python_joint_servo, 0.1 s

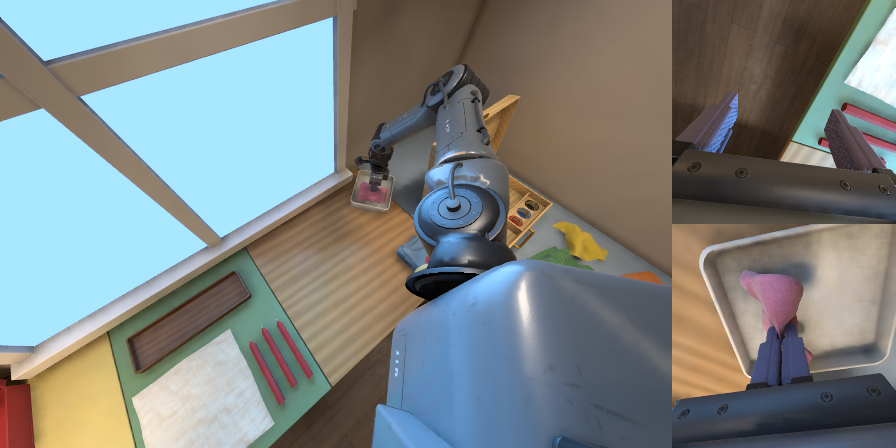R joints 59 96 -118 76 -32 14 -100, 151 -727 81, 0 0 -100, -3 -100 0, 6. L joints 72 49 -111 144 -78 -35 65, 200 211 175, 0 0 -100, 89 -46 0, 94. Torso joints 537. Base. Head -77 60. Camera 175 -65 873, 11 -49 -87, -98 -22 0
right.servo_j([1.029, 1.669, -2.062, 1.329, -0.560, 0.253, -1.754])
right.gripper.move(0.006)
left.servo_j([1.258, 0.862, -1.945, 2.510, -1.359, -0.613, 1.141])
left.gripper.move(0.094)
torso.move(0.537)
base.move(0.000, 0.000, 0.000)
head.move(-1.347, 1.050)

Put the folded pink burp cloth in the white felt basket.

right.servo_j([1.018, 1.655, -2.075, 1.307, -0.536, 0.269, -1.757])
right.gripper.move(0.004)
head.move(-1.345, 1.050)
